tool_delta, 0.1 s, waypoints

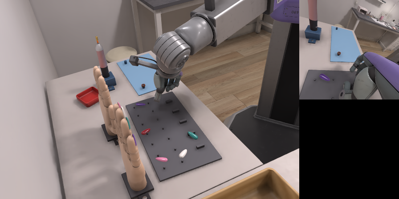R -25 482 638, -24 97 -5, 16 9 98, 12, tips 18 26 105, 18 69 105, 6 36 87, -9 32 78, -19 32 71. Base. Camera 1312, -7 61 79, 99 11 0

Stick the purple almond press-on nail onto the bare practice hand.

R510485493507487470525t497482511i497518512m500501499r501500499l501500500 B500500500
